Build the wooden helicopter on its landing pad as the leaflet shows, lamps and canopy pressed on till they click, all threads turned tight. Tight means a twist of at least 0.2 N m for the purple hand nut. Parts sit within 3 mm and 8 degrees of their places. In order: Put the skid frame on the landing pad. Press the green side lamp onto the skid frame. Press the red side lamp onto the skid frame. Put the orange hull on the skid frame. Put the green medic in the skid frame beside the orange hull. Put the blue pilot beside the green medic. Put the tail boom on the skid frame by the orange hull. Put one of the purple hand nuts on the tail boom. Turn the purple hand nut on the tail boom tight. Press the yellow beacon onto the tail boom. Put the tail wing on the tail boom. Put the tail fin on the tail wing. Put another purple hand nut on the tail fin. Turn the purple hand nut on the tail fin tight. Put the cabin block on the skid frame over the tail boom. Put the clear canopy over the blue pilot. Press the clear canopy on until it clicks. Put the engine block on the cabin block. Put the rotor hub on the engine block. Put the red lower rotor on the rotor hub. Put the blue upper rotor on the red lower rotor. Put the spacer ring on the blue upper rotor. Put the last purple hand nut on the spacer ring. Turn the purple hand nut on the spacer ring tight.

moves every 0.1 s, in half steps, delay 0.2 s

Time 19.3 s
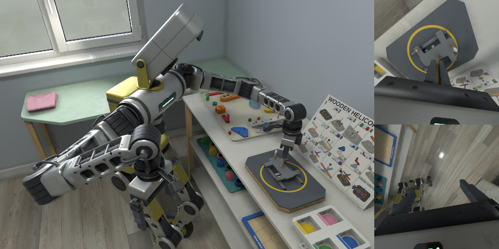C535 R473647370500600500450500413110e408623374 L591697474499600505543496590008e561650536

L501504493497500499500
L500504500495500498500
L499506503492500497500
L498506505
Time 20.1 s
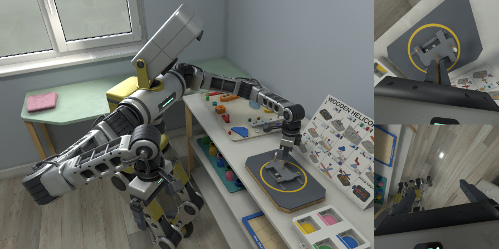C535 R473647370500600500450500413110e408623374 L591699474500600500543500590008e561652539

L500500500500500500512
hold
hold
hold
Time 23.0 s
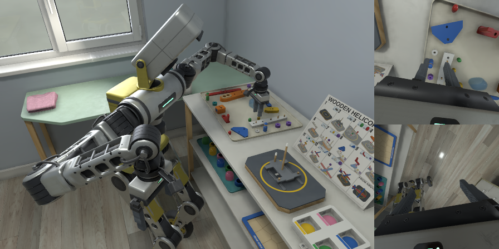C535 R473647370500600500450500413110e408623374 L580701565500600500470500596037e524630606

L492532569502484499500
L493522548502488499500
L496514533500492500500
L499506516500496500500
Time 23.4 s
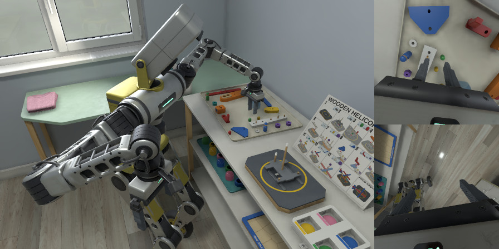C535 R473647370500600500450500413110e408623374 L578709583500600500456500590037e517627608

L500502504
hold
hold
hold
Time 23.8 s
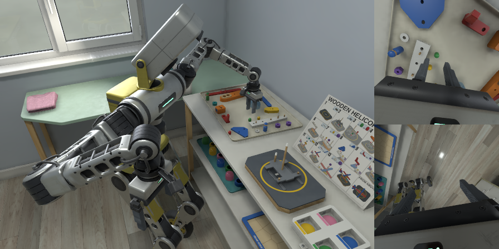C535 R473647370500600500450500413110e408623374 L578711587500600500453500588037e516626609

L499514498500500500489
L499530498
L500548500
L500556500
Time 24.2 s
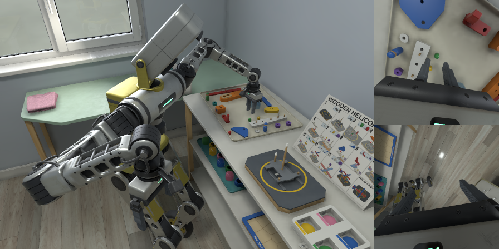C535 R473647370500600500450500413110e408623374 L578713587500600500453500588026e516626609

L498550501
L500538500
L500530500
L500522500
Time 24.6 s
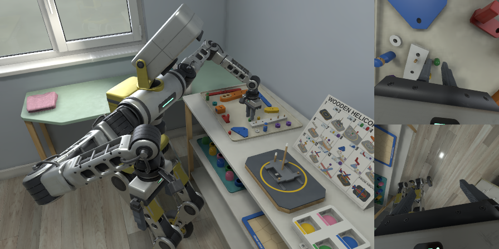C535 R473647370500600500450500413110e408623374 L578723587500600500453500588026e520629607

L500512500
L500504500
hold
L500500500500500500475
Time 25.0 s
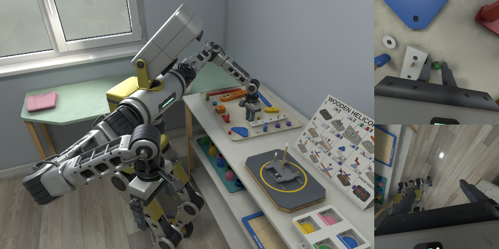C535 R473647370500600500450500413110e408623374 L578727587500600500453500588026e522630606

hold
hold
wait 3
L500480500
L500458500
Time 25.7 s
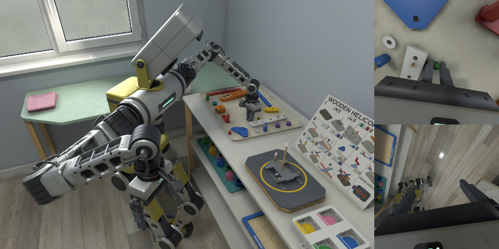C535 R473647370500600500450500413110e408623374 L578727587500600500453500588016e523630606

L501430502
L500408500e461480515
L499396494e462484514
L502398481e471488510
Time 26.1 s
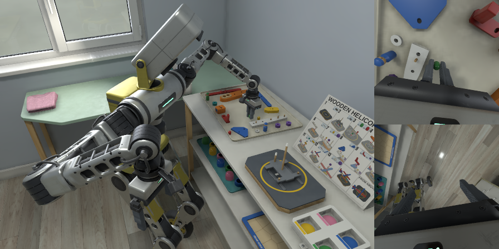C535 R473647370500600500450500413110e408623374 L578719587500600500453500588016e519628608

L503424447500508500500
L504458413501518502500
L507484392501524502500
L507498387500526500500
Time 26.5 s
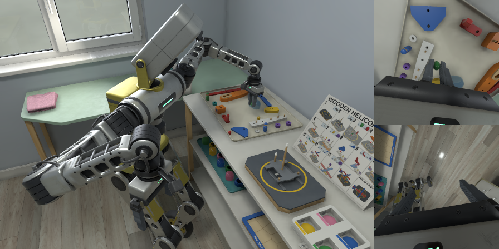C535 R473647370500600500450500413110e408623374 L578699582500600500455500589016e514625609

L505502388500524500500
L505500388498524501500
L507500387498526501500
L506500386499526498500
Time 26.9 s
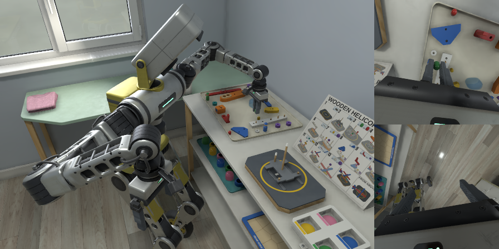C535 R473647370500600500450500413110e408623374 L579697559500600501471499596016e525631605

L506500386499524498500e569528441
L507500387500524500500e567526433
L508500389500526500500
L505502388500526500500
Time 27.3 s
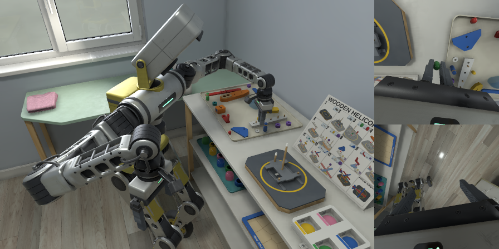C535 R473647370500600500450500413110e408623374 L580697535500600500489500599016e540638594

L505500388497524499500
L505500388497524499500
L505500388500524500500
L505500388500526500500
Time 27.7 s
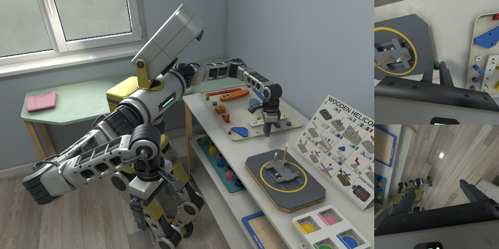C535 R473647370500600500450500413110e408623374 L581697511500600500508500600016e553644577

L507500387499526498500
L505500388499524498500
L507500392499524498500
L505502397500522500500
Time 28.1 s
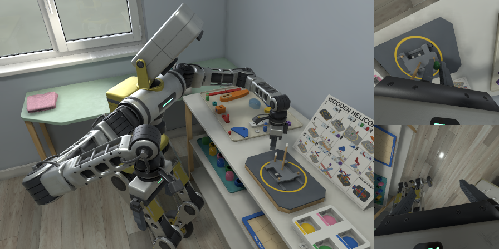C535 R473647370500600500450500413110e408623374 L583697487500600500527500596016e560647555

L505514415500516500500
L504528436499510498500e495502436
L502546463
L500554482
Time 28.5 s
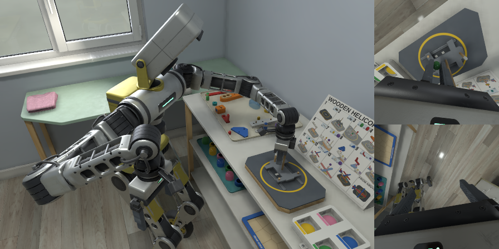C535 R473647370500600500450500413110e408623374 L584698465500600501541499591016e562648533

L500550496
L502534499
L500518500
hold
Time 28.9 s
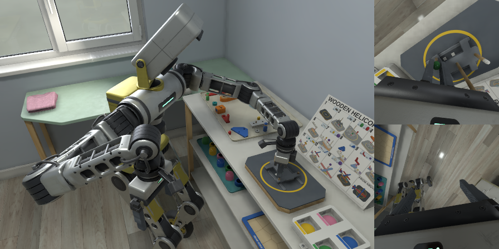C535 R473647370500600500450500413110e408623374 L584708460501600500543500590016e560651528

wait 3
L500500500
hold
hold
L498500501501500502500
hold
L497502499
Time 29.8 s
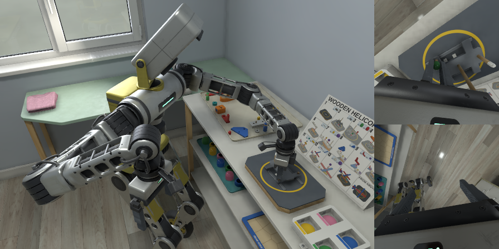C535 R473647370500600500450500413110e408623374 L584711460501600500543500590016e560652528

L497506499
L498512501
L500512500
L500512500
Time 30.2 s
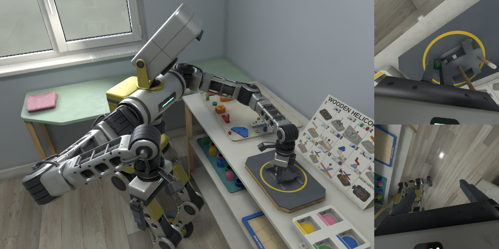C535 R473647370500600500450500413110e408623374 L583711460500600500543500590016e560653528

L500512500
L501512502
L498516501501500502500
L498512501
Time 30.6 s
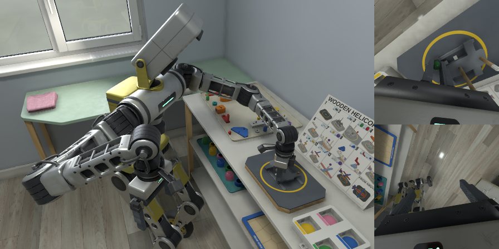C535 R473647370500600500450500413110e408623374 L584714460500600500543500590016e559653527

L498512501
L498516501
L498520501
L498526501
L498528501
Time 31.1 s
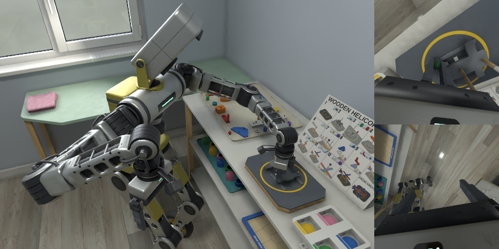C535 R473647370500600500450500413110e408623374 L584715460500600500543500590016e559654527

L498532501
L498536501
L502504499500500500500
L500502500501500502500
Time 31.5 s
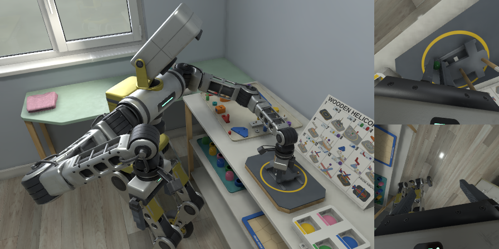C535 R472647370500600500450500413110e408623374 L584715460500600500543500590016e559654527

hold
hold
hold
hold
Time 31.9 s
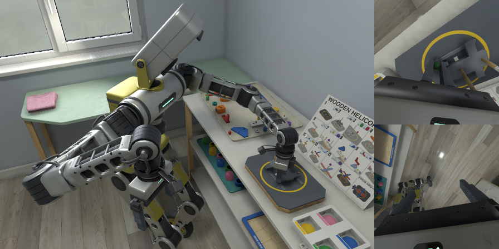C535 R473647370500600500450500413110e408623374 L584715460500600500543500590016e559655527

L496502502
L496500502500500500512
hold
L500500500
hold
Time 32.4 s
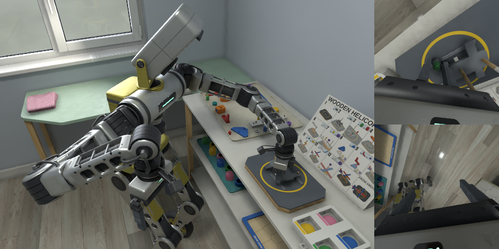C535 R473647370500600500450500413110e408623374 L583715460500600500543500590028e559655527

hold
L500500500
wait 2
L500482500
L500462500
L501434502
L498418510500498500500
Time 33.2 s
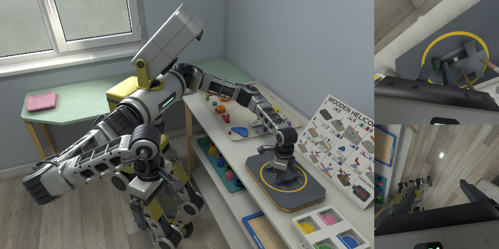C535 R473647370500600500450500413110e408623374 L583714460500600500543500590028e559654528

L486424536501484502500
L474446564501468502509
L467474586500452500500
L463496596500440500500
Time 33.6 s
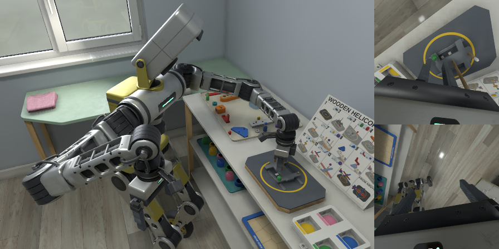C535 R473647370500600500450500413110e408623374 L582699463500600500538500592028e561648532

L463508601501436502500e486504607
L463512601501436502500
L462516599501434502500
L466518599500434500500
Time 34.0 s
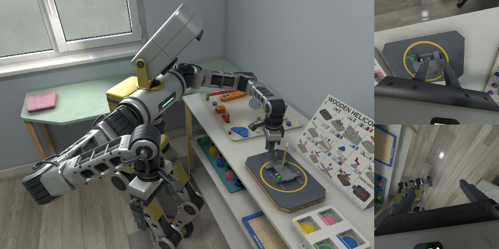C535 R473647370500600500450500413110e408623374 L575696483500600500500500600037e560649553

L475522602500436500500
L484524604501436502500
L497522602501436502500
L506522602500436500500
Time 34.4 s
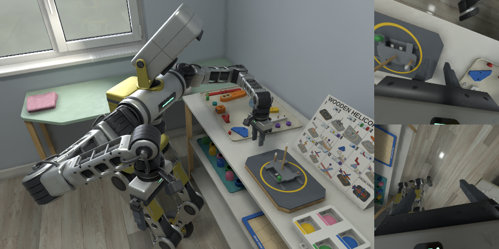C535 R473647370500600500450500413110e408623374 L568699504500600500454501589037e553648575

L497522602500436500500
L480522599500436500500
L461520593501436502500
L448518588501436502500
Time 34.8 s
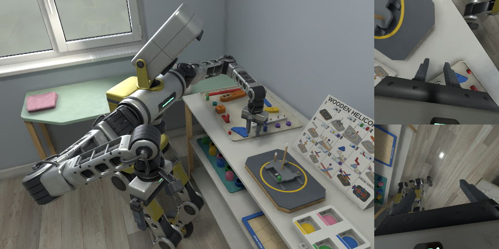C535 R473647370500600500450500413110e408623374 L568704526500600499418501557037e540642593

L441516583500438500500
L438516578500440500500
L442514564500448500500e435446526
L451510551500458500500e443458519
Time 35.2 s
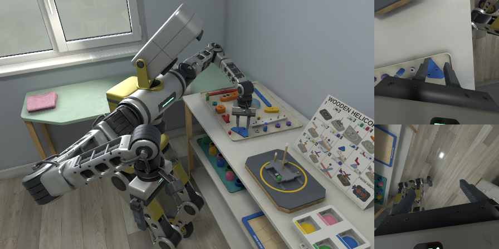C535 R473647370500600500450500413110e408623374 L558708545501600500401501514037e525629605

L466506535500470500500
L478504524501480502500
L490502512501490502500
hold
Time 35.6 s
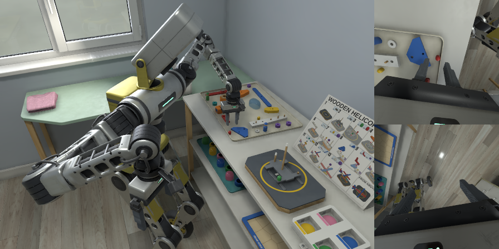C535 R473647370500600500450500413110e408623374 L547710556501600499402501482037e513620609

hold
L500500500
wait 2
L500516500500500500497
L500532500500500500497
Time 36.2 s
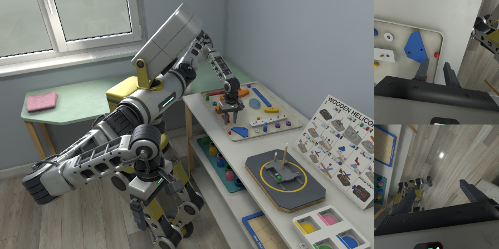C535 R473647370500600500450500413110e408623374 L546711558500600500403500477037e511619609

L500546500
L500554500
L500550500
L500540500
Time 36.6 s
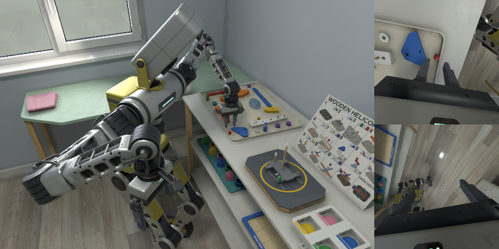C535 R473647370500600500450500413110e408623374 L546716558500600500403500478034e515621609

L498530501
L500522500
L500512500
hold
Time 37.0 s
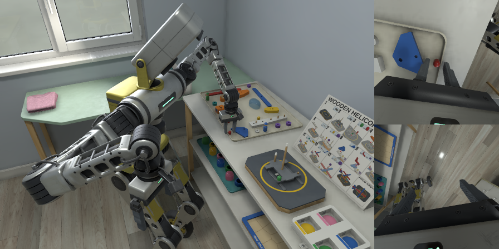C535 R473647370500600500450500413110e408623374 L546726558500600500403500478034e519625607

hold
L500500500500500500466
hold
hold
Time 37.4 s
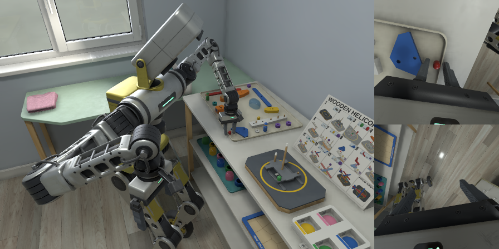C535 R473647370500600500450500413110e408623374 L546727558500600500403500478034e520626607

hold
hold
hold
L500500500500502500500
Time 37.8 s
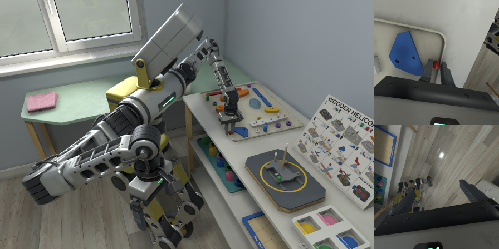C535 R473647370500600500450500413110e408623374 L546727558500600500403500476021e520626607

hold
hold
hold
hold
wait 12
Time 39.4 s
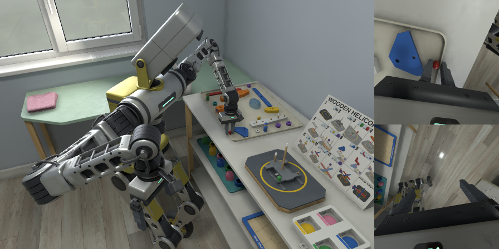C535 R473647370500600500450500413110e408623374 L546727558500600500403500476021e520626607

hold
hold
hold
hold
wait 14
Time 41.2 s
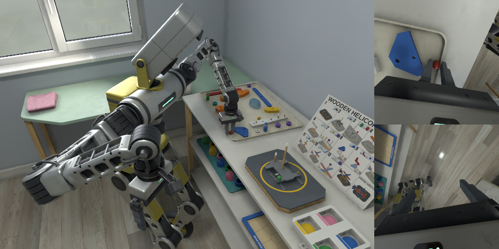C535 R473647370500600500450500413110e408623374 L546727558500600500403500476021e520626607

hold
hold
hold
hold
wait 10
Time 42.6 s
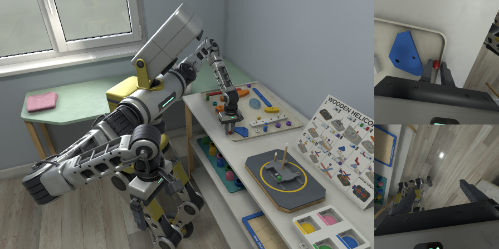C535 R473647370500600500450500413110e408623374 L546727558500600500403500476020e520626607

L500500500500504500515
hold
hold
L500500500
L500496500
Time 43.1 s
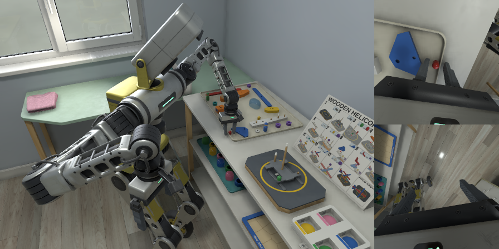C535 R473647370500600500450500413110e408623374 L546727558500600500403500477035e520626607

L500486500
L500472500
L500456500
L502446499
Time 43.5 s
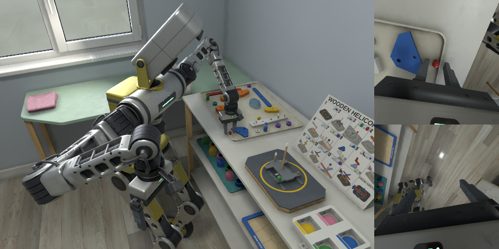C535 R473647370500600500450500413110e408623374 L546725558500600500403500477035e520625607

L500448500
L500456500
L500468500
L500478500
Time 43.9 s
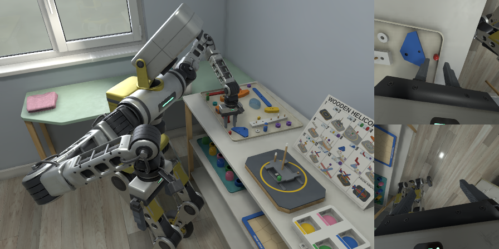C535 R473647370500600500450500413110e408623374 L546715558500600500403500478035e514620609

L500490500
hold
hold
hold
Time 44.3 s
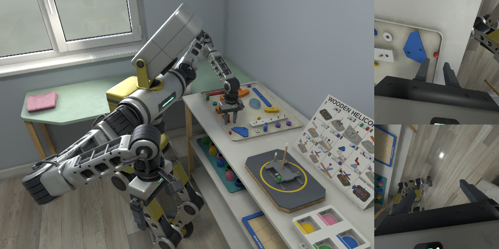C535 R473647370500600500450500413110e408623374 L546711558500600500403500477035e512618609

hold
L503514501
L503530501502498499500
L503548501
L502556499
L500550500
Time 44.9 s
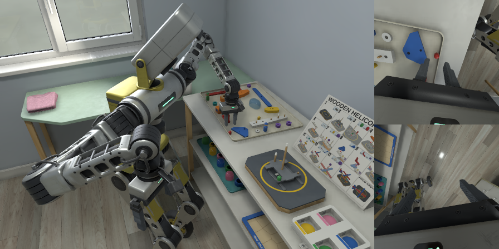C535 R473647370500600500450500413110e408623374 L546714558500600500403500477035e514619609

L500540500
L500530500
L500522500
L500512500
